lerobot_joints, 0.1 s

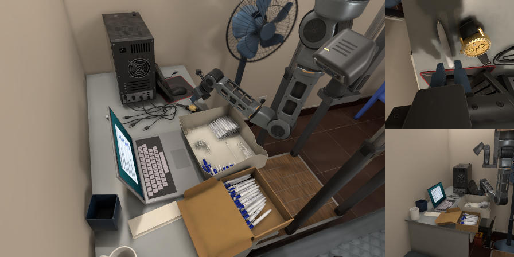R joints 71 -8 -17 116 -9 -79 -168, 555 -365 37, 19 -46 -87, 92 38 0, 19. Torso joints 443. Camera 945 541 823, -28 -64 -72, -94 32 8
{"j1.pos": 70.8, "j2.pos": -8.4, "j3.pos": -16.9, "j4.pos": 116.0, "j5.pos": -9.1, "j6.pos": -78.8, "j7.pos": -167.8, "grip.pos": 20, "t1.pos": 443.3}

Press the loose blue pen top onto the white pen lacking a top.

{"j1.pos": 70.6, "j2.pos": -8.8, "j3.pos": -16.5, "j4.pos": 114.3, "j5.pos": -9.1, "j6.pos": -76.7, "j7.pos": -167.7, "grip.pos": 20, "t1.pos": 443.3}
